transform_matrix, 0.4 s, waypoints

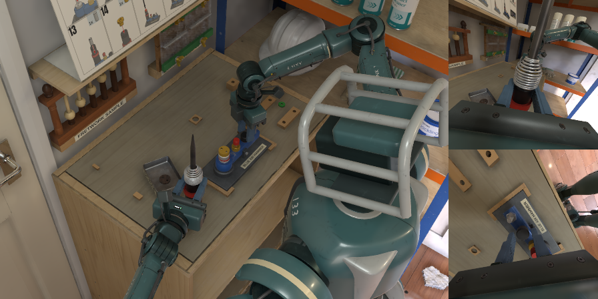R 434 -243 976, -1 0 -100, -93 37 1, 33. L 386 44 1088, 32 -94 -9, -95 -32 0, 35. Base. Camera -99 639 2101, 37 -54 -76, -80 -60 4
right matrix: -0.374 -0.927 -0.012 0.434 -0.927 0.374 0.001 -0.243 0.004 0.011 -1.000 0.976; gripper: 0.033
left matrix: 0.029 -0.946 0.322 0.386 -0.087 -0.323 -0.942 0.044 0.996 0.000 -0.091 1.088; gripper: 0.035
base: 0.000 0.000 0.000

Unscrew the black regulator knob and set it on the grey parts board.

right matrix: -0.372 -0.928 -0.010 0.434 -0.928 0.372 0.002 -0.243 0.002 0.010 -1.000 0.972; gripper: 0.018
left matrix: 0.027 -0.946 0.322 0.386 -0.084 -0.323 -0.943 0.044 0.996 -0.001 -0.088 1.091; gripper: 0.026
